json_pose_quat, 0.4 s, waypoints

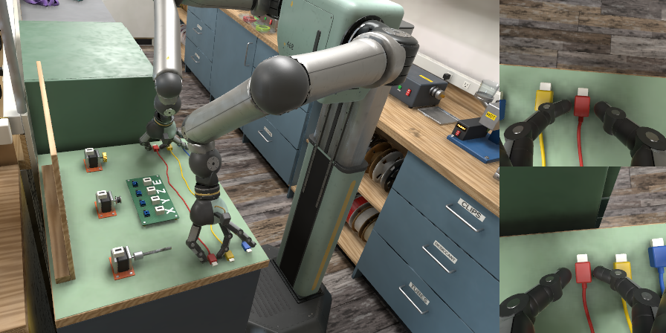R 457 -240 18, 1 -43 -91, -100 0 -2, 24, tips 0 -22 145, 23 101 130, 0 20 146, -23 101 130. L 456 263 19, 0 42 -91, 100 1 1, 25, tips 0 22 145, 23 -102 129, 0 -21 147, -23 -103 129. Base. Camera 769 858 755, -44 -70 -56, -89 44 15
{"right": {"position": [0.457, -0.240, 0.018], "rotation": [0.148, 0.688, -0.692, 0.160], "gripper": 0.024, "thumb": [0.000, -0.022, 0.145], "index": [0.023, 0.101, 0.130], "middle": [0.000, 0.020, 0.146], "ring": [-0.023, 0.101, 0.130]}, "left": {"position": [0.456, 0.263, 0.019], "rotation": [0.149, -0.688, -0.693, -0.154], "gripper": 0.025, "thumb": [0.000, 0.022, 0.145], "index": [0.023, -0.102, 0.129], "middle": [0.000, -0.021, 0.147], "ring": [-0.023, -0.103, 0.129]}, "base": [0.000, 0.000, 0.000]}

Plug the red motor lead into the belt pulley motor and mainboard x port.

{"right": {"position": [0.456, -0.240, 0.011], "rotation": [0.149, 0.689, -0.692, 0.155], "gripper": 0.027, "thumb": [0.000, -0.023, 0.145], "index": [0.023, 0.103, 0.129], "middle": [0.000, 0.023, 0.148], "ring": [-0.023, 0.103, 0.129]}, "left": {"position": [0.456, 0.262, 0.013], "index": [0.023, -0.103, 0.129]}}
